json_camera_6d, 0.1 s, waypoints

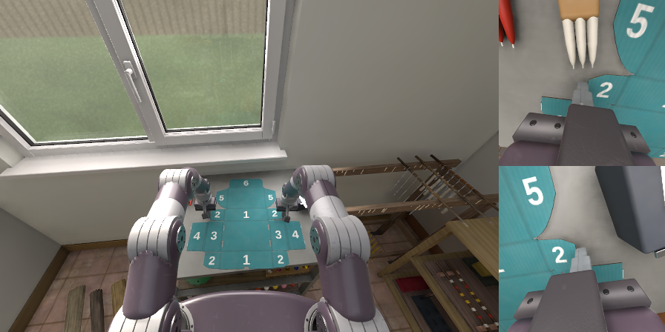R 174 241 949, 0 62 78, 100 -1 1, 0. L -207 249 950, 0 72 69, 100 -1 1, 0. Base. Camera 852, 0 -72 -69
{"right": {"position": [0.174, 0.241, 0.949], "rotation": [-0.015, -0.781, 0.624, 1.000, -0.012, 0.010], "gripper": 0.000}, "left": {"position": [-0.207, 0.249, 0.950], "rotation": [-0.017, -0.691, 0.723, 1.000, -0.010, 0.014], "gripper": 0.000}, "base": [0.000, 0.000, 0.000]}

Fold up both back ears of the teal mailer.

{"right": {"position": [0.162, 0.227, 0.936], "rotation": [-0.017, -0.784, 0.621, 1.000, -0.012, 0.012], "gripper": 0.000}, "left": {"position": [-0.205, 0.247, 0.950], "rotation": [-0.003, -0.692, 0.722, 1.000, -0.002, 0.002], "gripper": 0.000}, "base": [0.000, 0.000, -0.001]}
